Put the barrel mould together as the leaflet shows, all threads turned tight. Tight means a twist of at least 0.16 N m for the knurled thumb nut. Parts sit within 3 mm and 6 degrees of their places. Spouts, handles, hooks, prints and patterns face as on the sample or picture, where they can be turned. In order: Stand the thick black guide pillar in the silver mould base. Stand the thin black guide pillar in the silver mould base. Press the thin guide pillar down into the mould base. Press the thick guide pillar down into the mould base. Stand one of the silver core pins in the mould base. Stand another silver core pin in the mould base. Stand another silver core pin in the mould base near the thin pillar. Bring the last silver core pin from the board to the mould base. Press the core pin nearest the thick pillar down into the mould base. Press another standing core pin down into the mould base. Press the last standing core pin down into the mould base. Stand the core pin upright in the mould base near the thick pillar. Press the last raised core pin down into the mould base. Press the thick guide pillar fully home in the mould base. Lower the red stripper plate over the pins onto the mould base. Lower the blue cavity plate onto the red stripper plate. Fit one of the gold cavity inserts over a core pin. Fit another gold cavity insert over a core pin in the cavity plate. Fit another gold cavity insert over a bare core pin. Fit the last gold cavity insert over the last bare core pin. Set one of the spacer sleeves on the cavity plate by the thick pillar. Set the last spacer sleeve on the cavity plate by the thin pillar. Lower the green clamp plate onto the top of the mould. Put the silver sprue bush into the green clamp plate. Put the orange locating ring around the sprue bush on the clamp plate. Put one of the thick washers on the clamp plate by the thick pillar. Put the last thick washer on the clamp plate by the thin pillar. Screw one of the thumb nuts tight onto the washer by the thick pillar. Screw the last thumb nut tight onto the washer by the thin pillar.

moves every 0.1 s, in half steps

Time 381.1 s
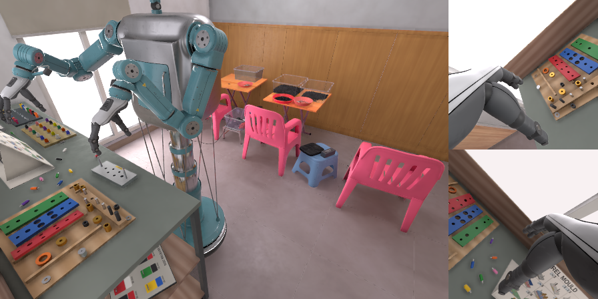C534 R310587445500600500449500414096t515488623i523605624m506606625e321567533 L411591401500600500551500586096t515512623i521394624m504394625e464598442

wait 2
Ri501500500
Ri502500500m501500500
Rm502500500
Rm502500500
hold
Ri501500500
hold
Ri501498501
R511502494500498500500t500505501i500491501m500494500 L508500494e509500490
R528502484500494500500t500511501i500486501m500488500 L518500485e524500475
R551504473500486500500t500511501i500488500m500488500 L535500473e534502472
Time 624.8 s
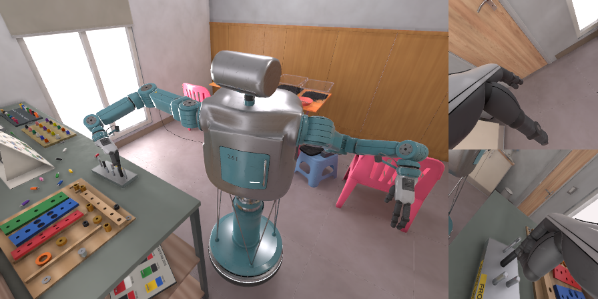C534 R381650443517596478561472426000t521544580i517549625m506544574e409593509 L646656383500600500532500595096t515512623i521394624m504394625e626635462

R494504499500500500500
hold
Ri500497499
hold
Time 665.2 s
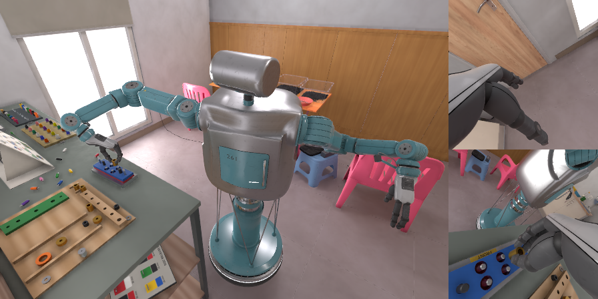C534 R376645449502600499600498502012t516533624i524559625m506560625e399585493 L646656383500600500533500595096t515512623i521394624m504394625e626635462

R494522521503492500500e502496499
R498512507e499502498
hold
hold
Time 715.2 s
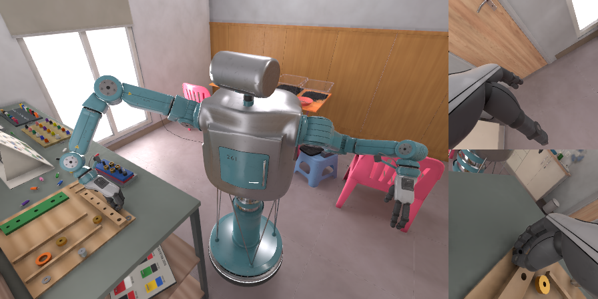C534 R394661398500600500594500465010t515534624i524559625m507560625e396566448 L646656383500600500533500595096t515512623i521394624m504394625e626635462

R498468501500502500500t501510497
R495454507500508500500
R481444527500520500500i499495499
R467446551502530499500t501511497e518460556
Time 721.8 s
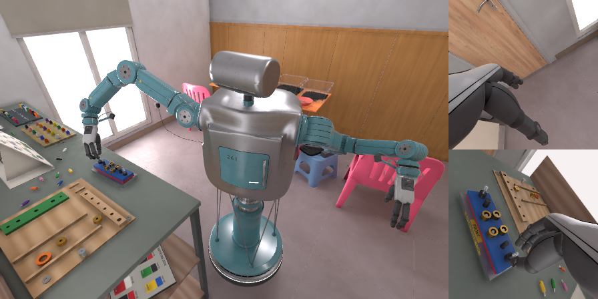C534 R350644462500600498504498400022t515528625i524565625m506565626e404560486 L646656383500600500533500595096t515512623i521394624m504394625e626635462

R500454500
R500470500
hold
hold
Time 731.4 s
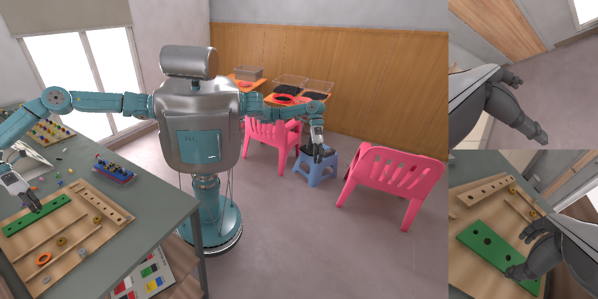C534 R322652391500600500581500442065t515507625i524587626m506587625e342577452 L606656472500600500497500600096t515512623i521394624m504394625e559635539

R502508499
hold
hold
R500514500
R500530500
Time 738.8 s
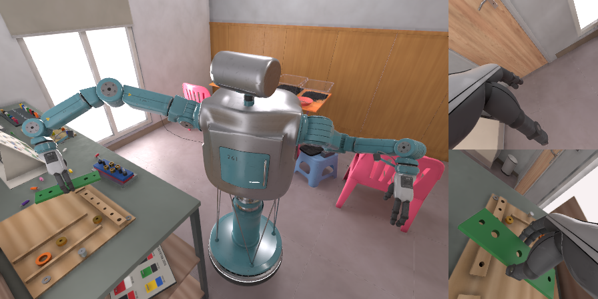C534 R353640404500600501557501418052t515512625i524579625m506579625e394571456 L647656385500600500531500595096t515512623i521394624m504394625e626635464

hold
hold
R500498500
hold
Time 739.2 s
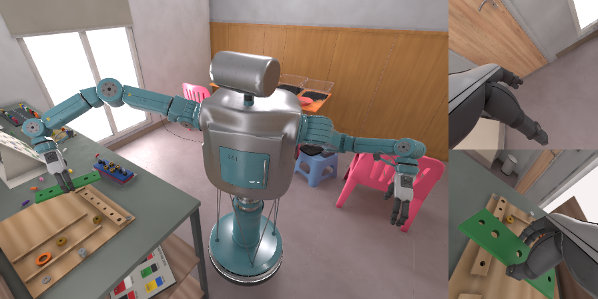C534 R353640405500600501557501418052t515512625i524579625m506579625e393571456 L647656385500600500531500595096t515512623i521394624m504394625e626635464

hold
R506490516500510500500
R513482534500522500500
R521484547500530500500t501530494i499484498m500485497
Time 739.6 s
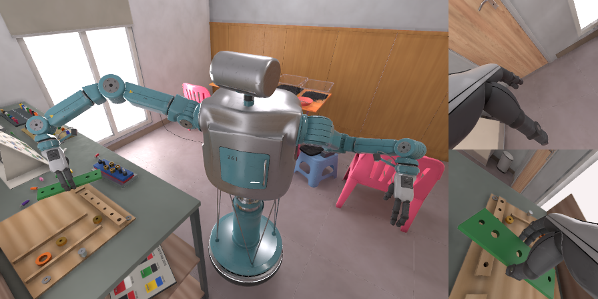C534 R354638408500600501551501414052t515512625i524579625m506579625e395567462 L647656385500600500531500595096t515512623i521394624m504394625e626635464

R522492552500534500500
R519496551500538500500
R519496551501538502500
R519498551501536502500
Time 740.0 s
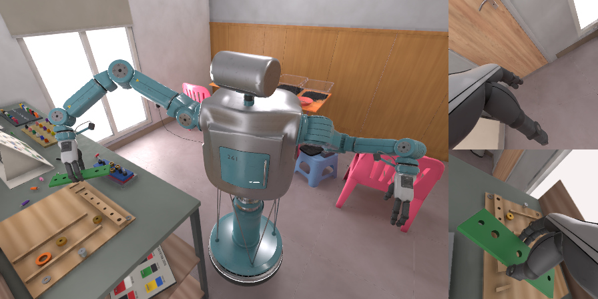C534 R358638419500600501526501403052t515512625i524579625m507580626e402557474 L647656385500600500531500595096t515512623i521394624m504394625e626635464

R520498549500536500500
R518500547500536500500
R517500546500538500500
R518498547501538502500
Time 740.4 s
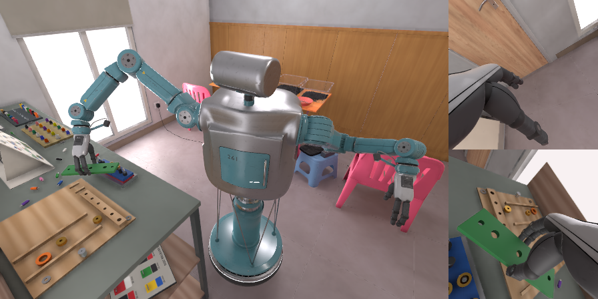C534 R362638428500600501502501400052t514512625i524579626m507580626e410550482 L647656385500600500531500595096t515512623i521394624m504394625e626635464

R520498549501536502500
R520500549500536500500
R520502549500536500500
R519504551501536502500
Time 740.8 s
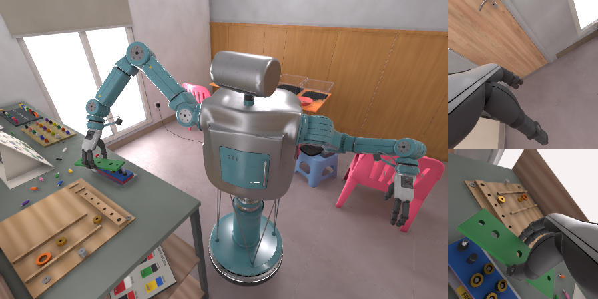C534 R366639438500600501475500403052t514512625i524579626m507580626e418545488 L647656385500600500531500595096t515512623i521394624m504394625e626635464

R521506553501534502500
R519512544500530500500t503530494m499485496
R513516531502522499500
R506512516502512499500
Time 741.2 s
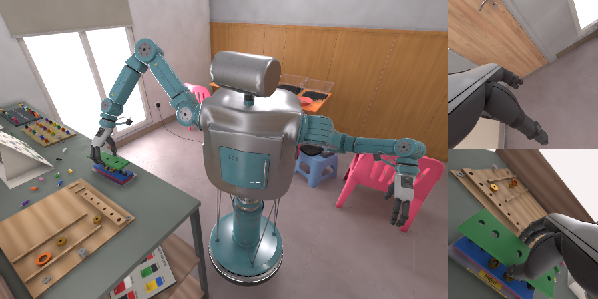C534 R370642449499600501451501413052t515512625i524579626m507580626e424543494 L647656385500600500531500595096t515512623i521394624m504394625e626635464

R502502506
hold
hold
hold
hold
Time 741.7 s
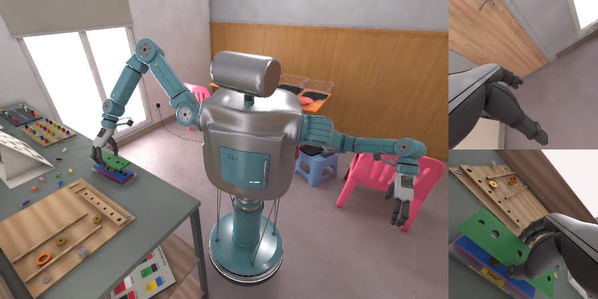C534 R370643450500600501450501413052t515512625i524579626m507580626e424543494 L647656385500600500531500595096t515512623i521394624m504394625e626635464

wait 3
R497500500500502503500
R497504500498502504500
R498506501498502504500
R500506503498502504500
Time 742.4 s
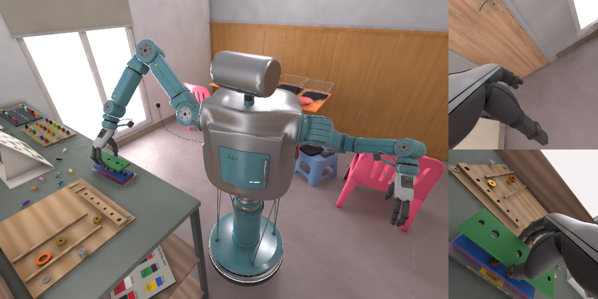C534 R370644450498600501449499414052t515512625i524579626m507580626e424545496 L647656385500600500531500595096t515512623i521394624m504394625e626635464

R498508501t504530493
R500510500
R500510500
R500508500
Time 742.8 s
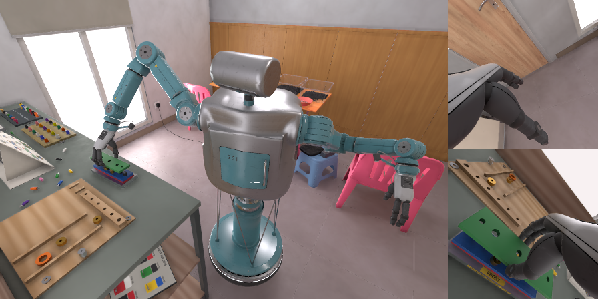C534 R369646450496600500448498414052t516512624i524579626m507579626e423547498 L647656385500600500531500595096t515512623i521394624m504394625e626635464

hold
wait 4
R501498502
hold
hold
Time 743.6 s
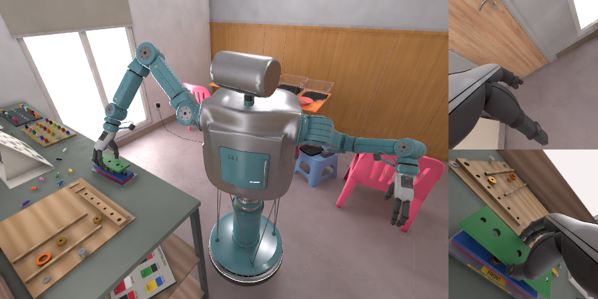C534 R369647450497600500448498414052t516512624i524579626m507579626e423547498 L647656385500600500531500595096t515512623i521394624m504394625e626635464

R501490502t501530494
R501480502
R502476499
R502476499
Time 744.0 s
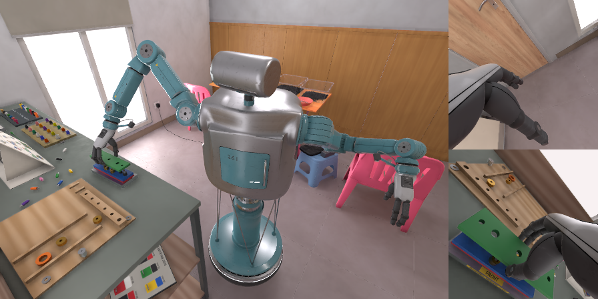C534 R370644450496600500448498414052t516512624i524579626m507579626e425545497 L647656385500600500531500595096t515512623i521394624m504394625e626635464

hold
hold
R500498500
hold
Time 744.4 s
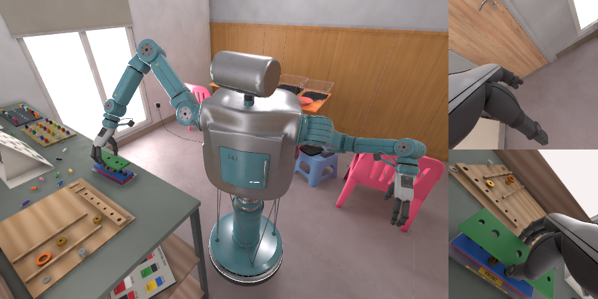C534 R370642450496600500448498414052t516512624i524579626m507579626e425544496 L647656385500600500531500595096t515512623i521394624m504394625e626635464

R500498500
R500504500
R497512500498498501500
R497514500
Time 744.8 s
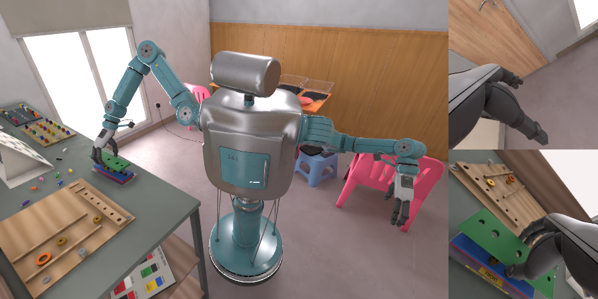C534 R369644450496600499449497414052t516512624i524579626m507579626e424545497 L647656385500600500531500595096t515512623i521394624m504394625e626635464

R500510500
R503508500
R503508500
R500506500
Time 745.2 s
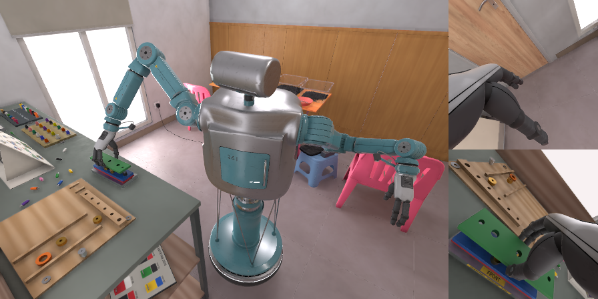C534 R369646450496600499449497414052t516512624i524579626m507579626e423548499 L647656385500600500531500595096t515512623i521394624m504394625e626635464

hold
hold
hold
R501498502502500499500
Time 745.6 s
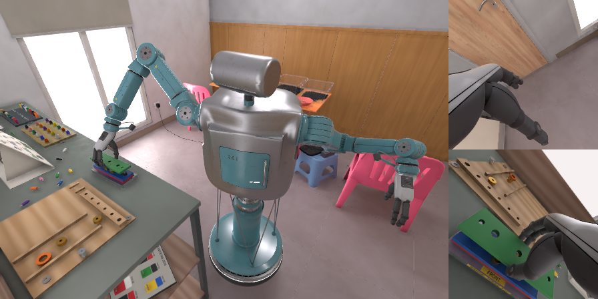C534 R369647450496600499449497414052t516512624i524579626m507579626e423548499 L647656385500600500531500595096t515512623i521394624m504394625e626635464

R501502502
R502504499502500499500
R502506499
R500510500
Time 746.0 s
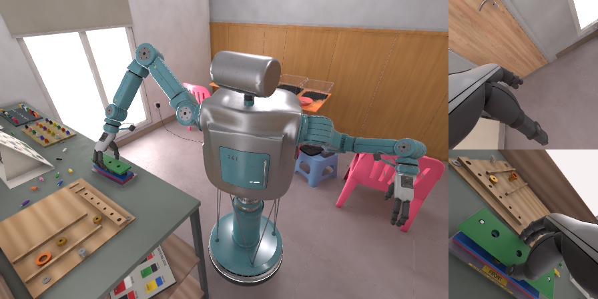C534 R369648450497600500449499414052t516512624i524579626m507579626e422548498 L647656385500600500531500595096t515512623i521394624m504394625e626635464

R500514500
R500512500
R500510500
hold
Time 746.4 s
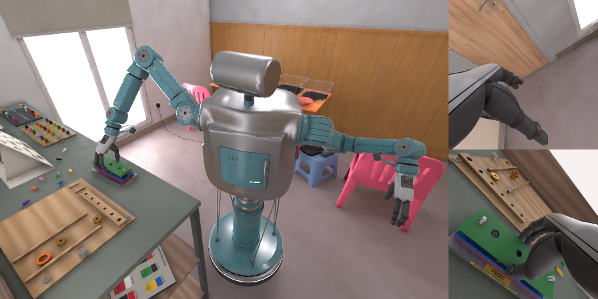C534 R369651450497600500449499414052t516512624i524579626m507579626e421550499 L647656385500600500531500595096t515512623i521394624m504394625e626635464

hold
R501498502
hold
R500500500t501523497i499488499m499488497
Rt501508499i500496499m500496499
R500498500t500499500i500501500m500501500
Rt500499500i500502500m500502500
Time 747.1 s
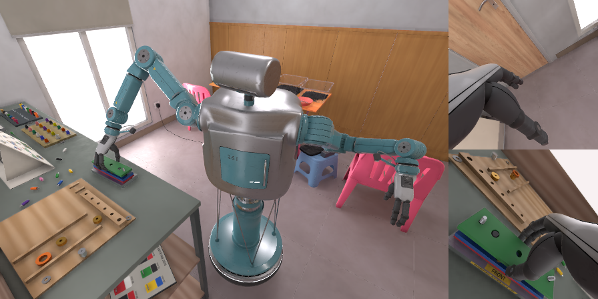C534 R369651450497600500449499414054t515511624i524580626m507580626e420551499 L647656385500600500531500595096t515512623i521394624m504394625e626635464

Rt500499500i500502500m500502500
Rt500499500i500502500m500502500
R500498500t500495500i500505500m500505500
R500496500t500494500i500507500m500507500
R502494499t500496500i500505500m500505500
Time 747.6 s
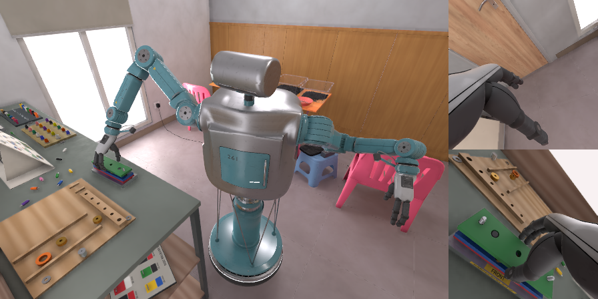C534 R369651450497600500449499414065t515506624i524586626m507586626e421550499 L647656385500600500531500595096t515512623i521394624m504394625e626635464

R502484490t500499500
R505474478t500501500
R509476451
R512488430499498498500
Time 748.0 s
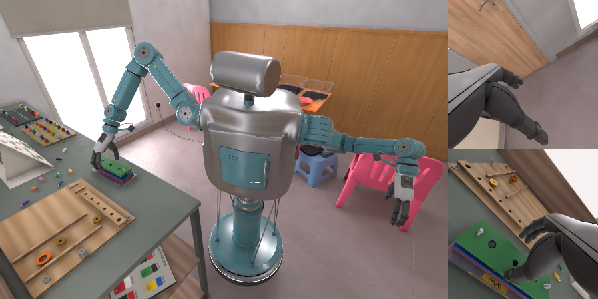C534 R370647447497600500449499414068t515505624i524588626m507588626e421546495 L647656385500600500531500595096t515512623i521394624m504394625e626635464

R509498448
R505500481
hold
hold
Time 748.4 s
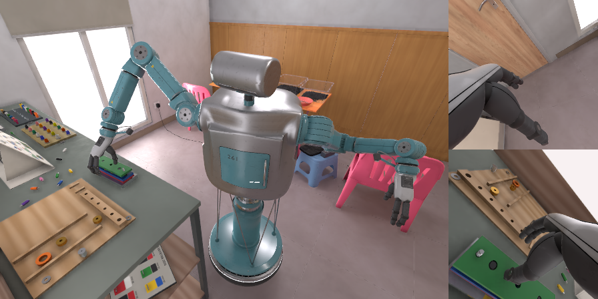C534 R372646438498600500450499414067t515505624i524588626m507588626e419546492 L647656385500600500531500595096t515512623i521394624m504394625e626635464

hold
hold
R497500500
hold
hold
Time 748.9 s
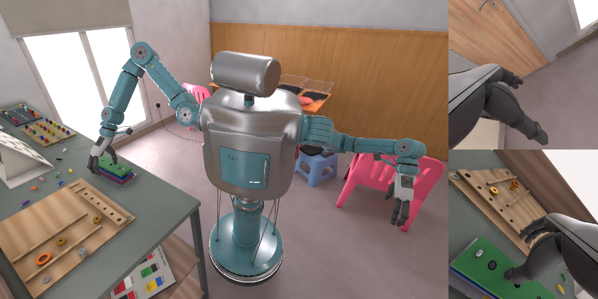C534 R371646438498600500450499413067t515505624i524588626m507588626e419546492 L647656385500600500531500595096t515512623i521394624m504394625e626635464

hold
R507500458t500503500i499498500m500497500
R515500415t500509500i499492500m500492500
R520504395502498499500t500512500i500489500m500488500
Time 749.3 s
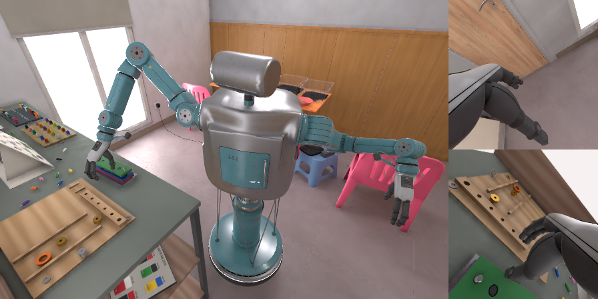C534 R374646427498600500450499413058t515510624i524583626m507583626e416545487 L647656385500600500531500595096t515512623i521394624m504394625e626635464

R518502397t500512500i500489500m500488500
R518502397t500510500i500494500m500494500
R518502397499498498500t500503500i500494500m500495500
R518502397t500502500
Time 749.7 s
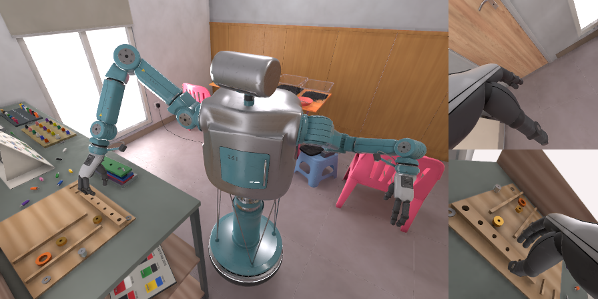C534 R377647405499600501451500413039t516520624i524574626m507574626e410545470 L647656385500600500531500595096t515512623i521394624m504394625e626635464

R518502397m500497499
R518500397497498500500t500511498i499494499m500493498
R518500397t500502500i500498500m500498500
R518502397i500501500m500501500
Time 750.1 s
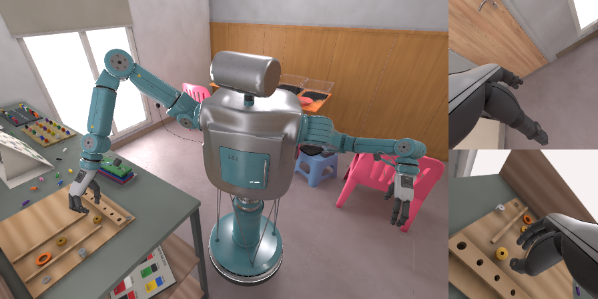C534 R381647383499600501452500412029t516525624i523569625m507569625e409545451 L647656385500600500531500595096t515512623i521394624m504394625e626635464

R518502399499498498500
R515502415i500502500m500502500
R512500433
R510500443e505514462
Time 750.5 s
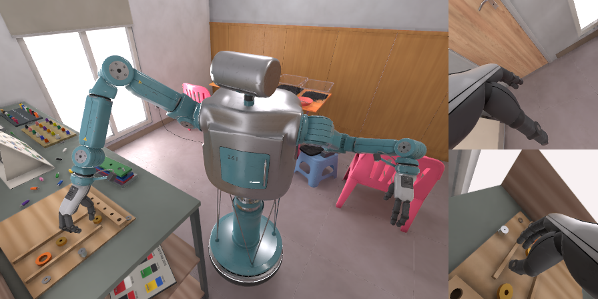C534 R385648365500600500453500412034t515522624i524572625m507572625e413546433 L647656385500600500531500595096t515512623i521394624m504394625e626635464

R511502439e494522471
R512508430499498498500e489532468
R512512433e486536470
R507518452e480538483
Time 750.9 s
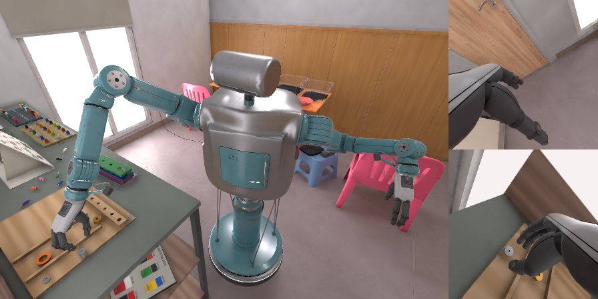C534 R387650352500600500453500412035t515522624i524572625m507572625e412552425 L647656385500600500531500595096t515512623i521394624m504394625e626635464

R504516473e482530494
Re489516499
R500502497
hold
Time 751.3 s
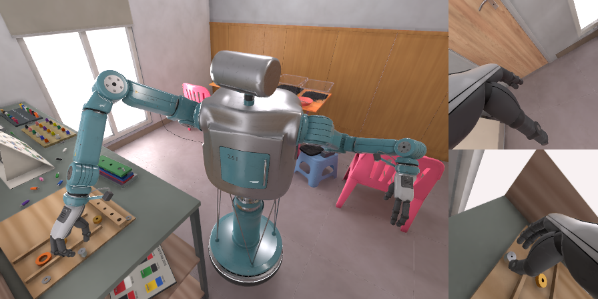C534 R388652350500600500453500412035t515522624i524572625m507572625e409556425 L647656385500600500531500595096t515512623i521394624m504394625e626635464

hold
R497512500
R497522500e486522502
R497528500e477532506
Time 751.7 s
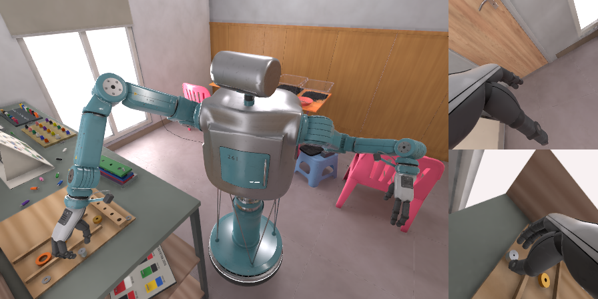C534 R387654350500600500453500412035t515522624i524572625m507572625e408558424 L647656385500600500531500595096t515512623i521394624m504394625e626635464

R498530501e472538510
R500524500e476532512
R500518500e484524508
Re493512504
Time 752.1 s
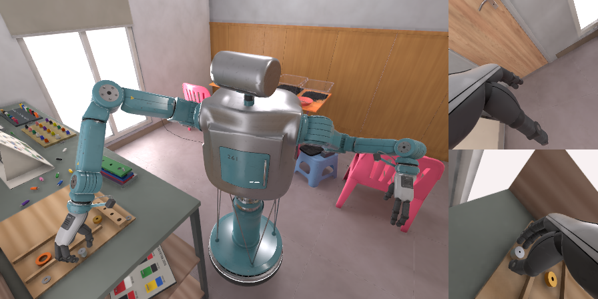C534 R387660350500600500453500412035t515522624i524572625m507572625e403564427 L647656385500600500531500595096t515512623i521394624m504394625e626635464

R500502500
hold
R500500500
Rt500503500i500497500m500498500
Rt500506500i500495500m500496500
Ri500495500m500496500
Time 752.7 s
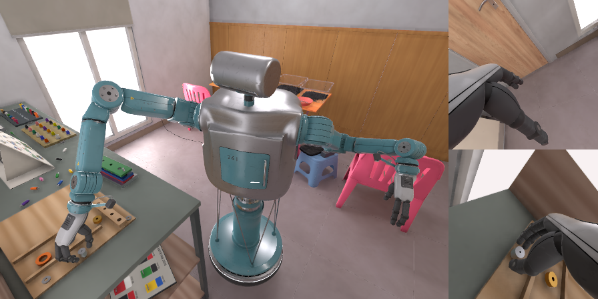C534 R387660350500600500453500412030t515524624i524570625m507570625e403565427 L647656385500600500531500595096t515512623i521394624m504394625e626636464

Rt500505500i500495500m500496500
Rt500504500i500495500m500496500
Rt500504500i500495500m500496500
Rt500504500i500495500m500496500
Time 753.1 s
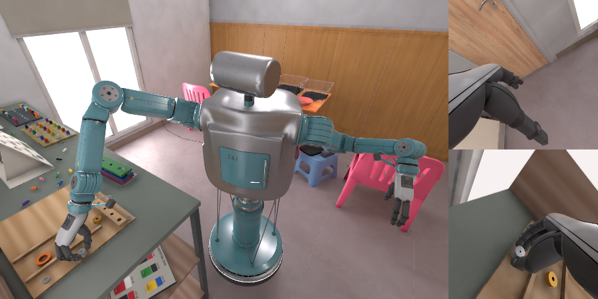C534 R387660350500600500453500412020t516530625i524564626m507565625e403565427 L647656385500600500531500595096t515512623i521394624m504394625e626636464

Rt500505500i500494500m500495500
Rt500499500i500500499
Rt500502499i500498499m499500500
Rt500507498i499496499m500499499
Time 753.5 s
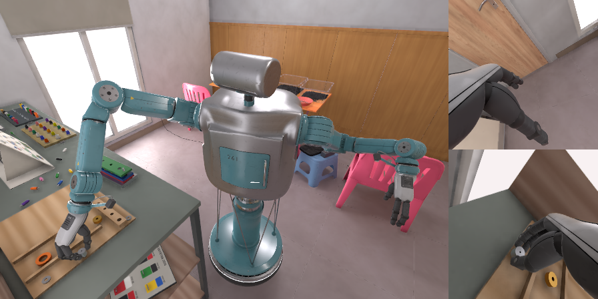C534 R387660350500600500453500412018t515529625i524562625m507562625e403565427 L647656385500600500531500595096t515512623i521394624m504394625e626636464

Rt501513497i499494499m500497499
Rm500496498
Ri499494498
Rt501510497i499493498
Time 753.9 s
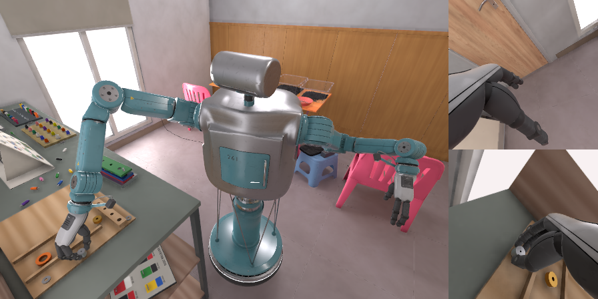C534 R387660350500600500453500412015t515532625i524562626m506562625e403565427 L647656385500600500531500595096t515512623i521394624m504394625e626636464

hold
hold
R500494500e499496506
R500484500t501511497e496496511
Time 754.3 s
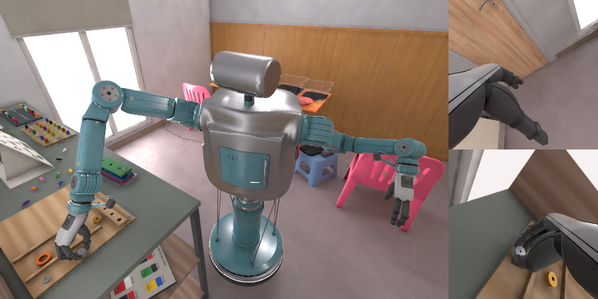C534 R387659350500600500453500412015t515532624i524561626m506562625e403565427 L647656385500600500531500595096t515512623i521394624m504394625e626636464

R500468500m500496499e494492521
R499454508e488492536
R494448534t502512496m500495498e481490565
R488450564t502513496i498492498m500494498e479488590
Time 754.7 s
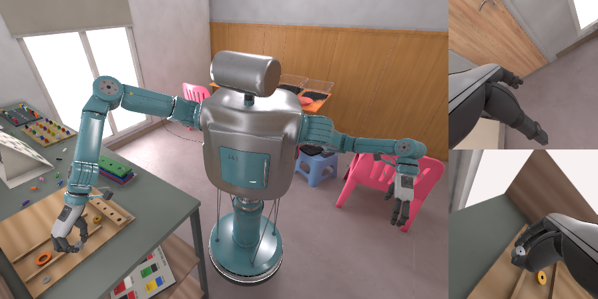C534 R387651352500600500453500412015t515532624i524561626m506562625e400563435 L647656385500600500531500595096t515512623i521394624m504394625e626635464

R483462589i498492497
R482478601501500502500
R482490606
R483496608e501510614
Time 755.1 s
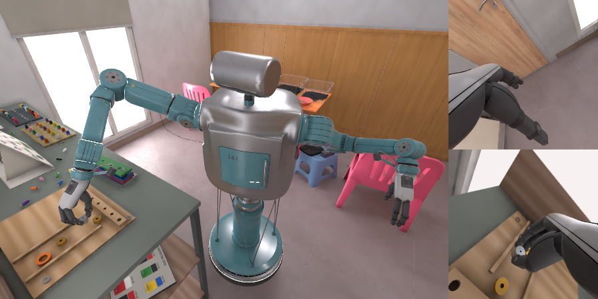C534 R383645370499600499453499412014t515532624i524561626m507562625e396564460 L647656385500600500531500595096t515512623i521394624m504394625e626635464

R483496608500500500500e521484597
R483494608500500500500e538454577
R481494609e550440560
R480494610e555436548
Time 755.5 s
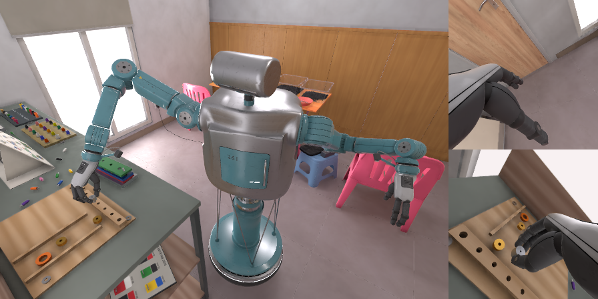C534 R379644395500600499454499411014t515532624i524561625m507562625e403558478 L647656385500600500531500595096t515512623i521394624m504394625e626635464

R478494612e553452552
R479492609e546486574
R479494609
R481496609
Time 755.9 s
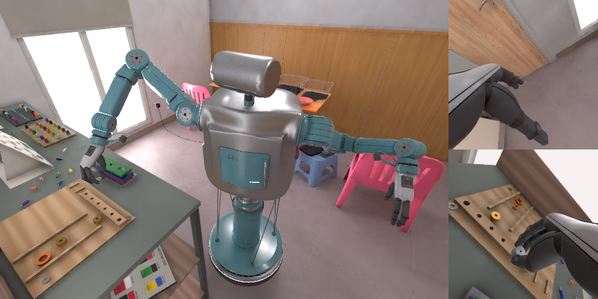C534 R375643416499600499453498412014t515532624i524561625m507562625e413554493 L647656385500600500531500595096t515512623i521394624m504394625e626635464

R483494608
R483494605501498502500
R483498598
R485504588500500500500
